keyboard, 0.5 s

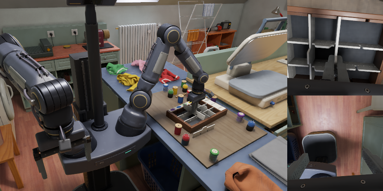R -195 461 401, 0 100 0, -84 0 -55, 110. L 332 674 1021, 1 100 -1, -80 0 -60, 4. Base. Camera 1598, 2 50 87, 100 -4 0

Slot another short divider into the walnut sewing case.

L> d1 f23 i1 x4
